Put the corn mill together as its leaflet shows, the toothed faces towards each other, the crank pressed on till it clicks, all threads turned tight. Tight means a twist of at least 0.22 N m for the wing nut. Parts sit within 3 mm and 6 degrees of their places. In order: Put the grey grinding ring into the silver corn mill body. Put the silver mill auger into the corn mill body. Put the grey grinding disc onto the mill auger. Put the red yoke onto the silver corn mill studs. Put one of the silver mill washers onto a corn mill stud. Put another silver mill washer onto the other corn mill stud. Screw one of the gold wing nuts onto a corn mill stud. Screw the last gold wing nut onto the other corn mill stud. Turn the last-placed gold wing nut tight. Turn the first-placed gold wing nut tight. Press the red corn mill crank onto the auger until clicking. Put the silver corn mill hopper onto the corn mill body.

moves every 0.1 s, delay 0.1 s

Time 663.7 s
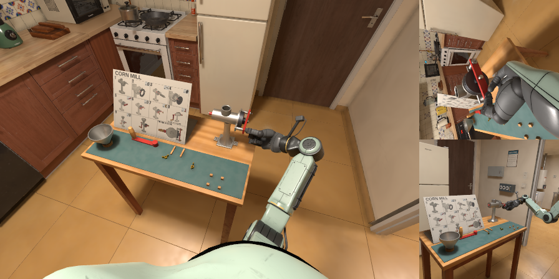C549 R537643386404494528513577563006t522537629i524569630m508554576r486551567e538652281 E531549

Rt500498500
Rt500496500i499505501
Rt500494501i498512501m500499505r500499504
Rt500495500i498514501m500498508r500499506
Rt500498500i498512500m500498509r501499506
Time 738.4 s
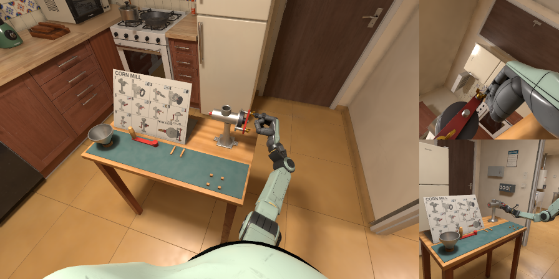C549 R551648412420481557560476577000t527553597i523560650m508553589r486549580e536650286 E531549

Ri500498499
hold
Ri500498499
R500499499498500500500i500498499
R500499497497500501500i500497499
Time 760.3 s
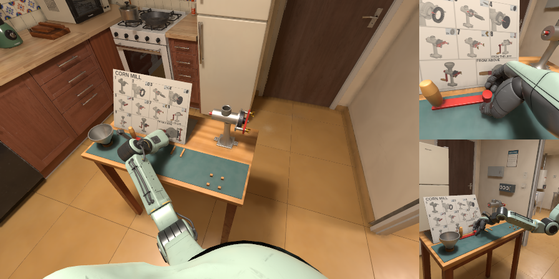C549 R433678398471586541574493567042t520526649i531587650m508587649r487549580e477652282 E531549

hold
Rt500502500i500499500m500499500
Rt500505500i500496500m500496500
hold
Rt500504500i500495500m500496500
Rt500504500i500496500m500496500
Rt500504500i500496500m500496500
Rt500504500i500495500m500496500
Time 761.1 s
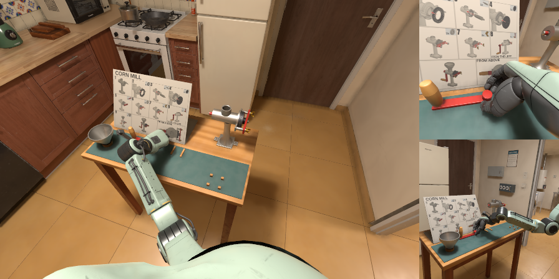C549 R433678398471586541574493567030t520532649i531580650m508582650r487549580e477652282 E531549

Rt499504500i500495500m500495500
Rt499499500i500495500m500495500
Ri500501500m500495500
Ri500501500m500495500
Rm500495500
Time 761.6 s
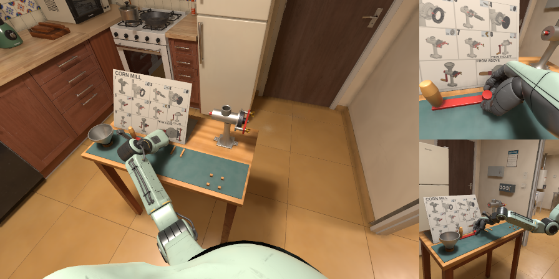C549 R433678398471586541574493567025t519532649i531577650m508576650r487549580e477652282 E531549

R499501500m500494500
Rt501508498i499496499m499496498r500500499
Rt502523494i498489497m499490495r500500497
Rt504535488i498483495m499485492r500500496
R499501500500500500500t504536486i498482494m499482491
Ri497482493m499481491r500500497
Rt505535486i497482493r500500497
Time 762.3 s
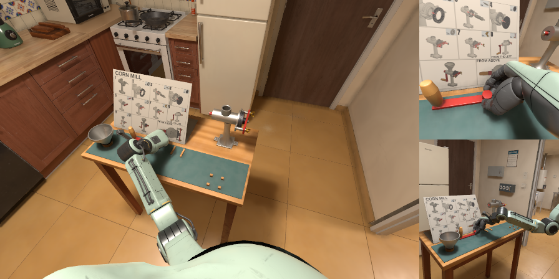C549 R433678398471586541574493567018t519537648i532575650m509574650r487549576e477652282 E531549

Rr500500497
Rr500501497
R500500500r500501497
R500496500
R500491501r500501497
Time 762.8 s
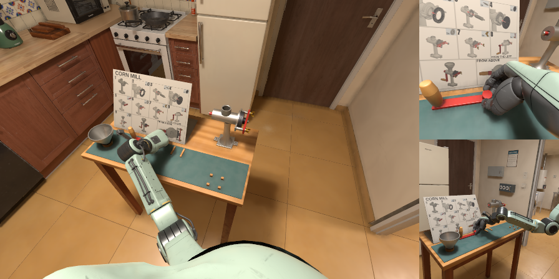C549 R433678398471586541574493567018t519536648i532574650m509574650r487550571e477652282 E531549

R500480501
R502472499500500499500t505532488i496484495m498483493r500501497
R507472497499500493500t505536485i496482493m498482492r500501498
R512477495497501487500
R514482494496502484500
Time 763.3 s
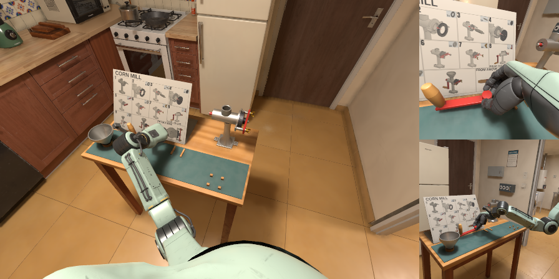C549 R435667397478589540573488567019t519536648i531574650m508573649r487551567e474649285 E531549

R515485494496502483500i497482493
R516487494495501482500
R516487494495501482500
R517486493496502482500
R517485493496502483500
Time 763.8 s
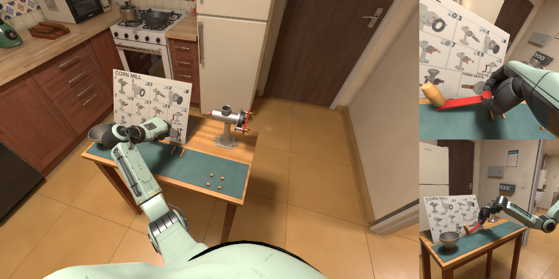C549 R446659393511594532568470567019t519536648i531574650m508573649r487551567e470646287 E531549

R516486494496501483500
R516487494496501482500
R517487493496502482500
R517487493496502483500
R517488493496502483500
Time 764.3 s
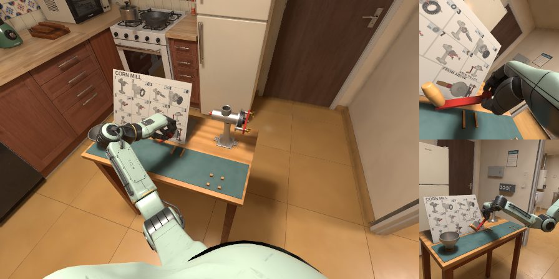C549 R457651389543587524556453568019t519536648i531574650m509573649r487551567e467644288 E531549

R518488493496502483500
R518489494496501483500
R518491494496502483500
R518493493495502483500
R518494493495502483500
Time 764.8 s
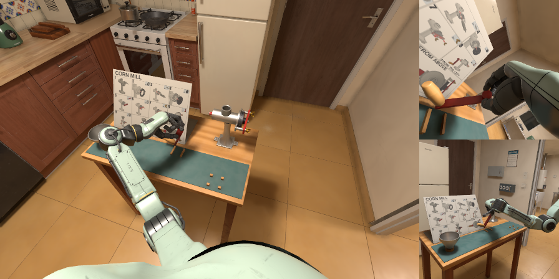C549 R468645385570569515541443571018t519536648i531574650m509573649r487551567e468646287 E531549

R519495493496501482500
R519497493496501482500
R519499493496502483500
R518500494496502484500
R516501496496501486500
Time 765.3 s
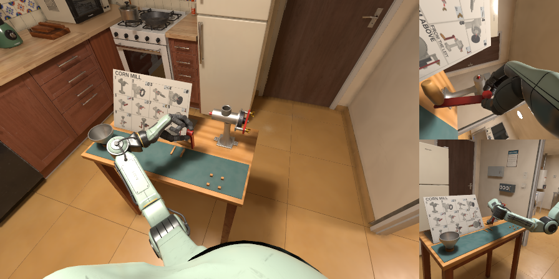C549 R479642381590543508523438575018t519536648i531574650m509574649r487551567e473650283 E531549

R515501499497501489500
R511501504499500494500
R508501508500500498500
R504500506
R501499502
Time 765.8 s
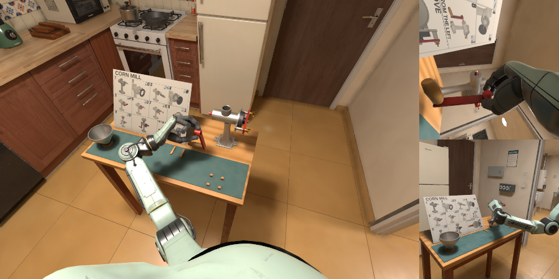C549 R486642383595530505515438577018t519536648i531574650m509574650r487551567e476651283 E531549

hold
hold
Rt505536485i496482493m498483493
hold
hold
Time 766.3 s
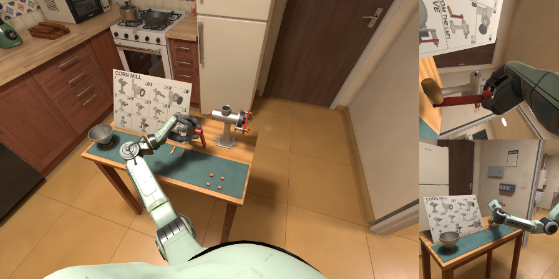C549 R486642383595531506515438577018t520536648i531574650m507573650r487551567e476651283 E531549

R501499505502500500500
R504499512504499500500
R507499521506499501500
R508499527508498502500
R506499531507498501500
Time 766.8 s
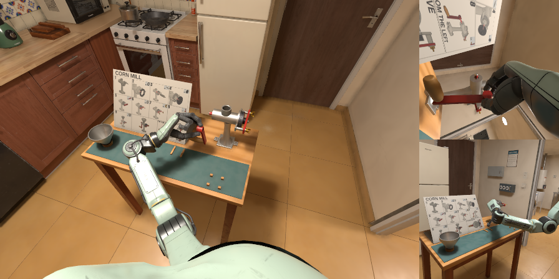C549 R488641390595531509515433573018t520536648i530574650m507573650r487551567e476648288 E531549

R503500532504499501500
R502499531502499501500
R502499528t503536485i498481493
R504499524
R506499520
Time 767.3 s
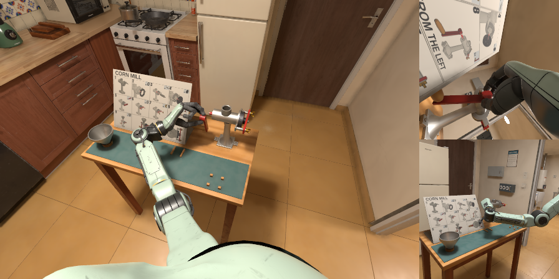C549 R490642407594531511515429569018t519536648i531574650m507573650r487551567e473637301 E531549

R505499515
R503499511
hold
R500499501
hold
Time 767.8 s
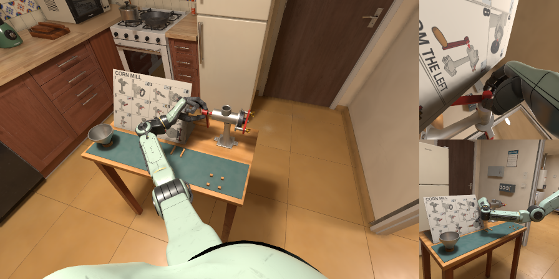C549 R492642413594531512515430569018t519536648i531574650m507573650r487551567e473633306 E531549

hold
hold
R500500500501500499500
R500500500501500498500
R501500500501501498500
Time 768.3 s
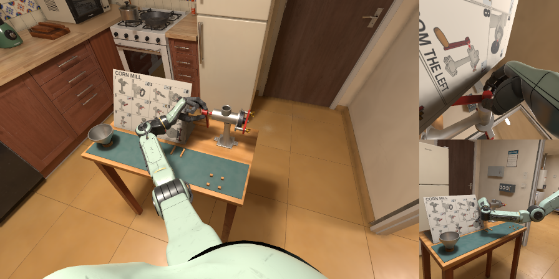C549 R492642414595530512514429569018t519536648i531574650m507573650r487551567e473633306 E531549

R502500500501502497500
R503500500
R504500499501501499500i496481492m501484493
R504499498
R504499498
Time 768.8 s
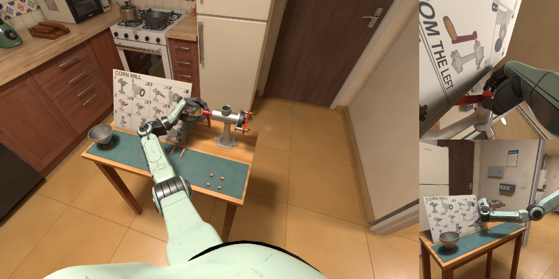C549 R493642413596527510513427568018t518536648i531574649m509573650r487551567e473632307 E531549

R504499499
R504500499
R504500499500501500500
R504500499
R503500499
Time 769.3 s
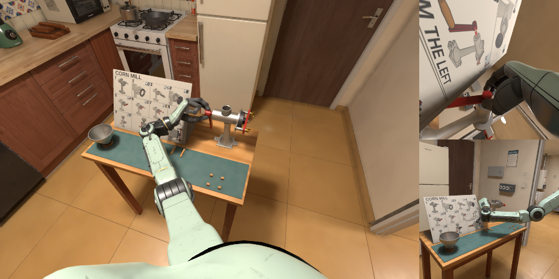C549 R495642413596527510514427568018t518536648i530574649m509573650r487551567e474633307 E531549

hold
hold
R503500499
R506500499
R507500498500501500500
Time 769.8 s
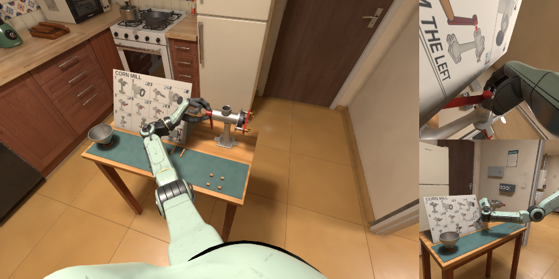C549 R497642412596527510514428568018t518536648i530574649m509573650r487551567e475634306 E531549

R506499498
R505500499
R505500499
hold
hold
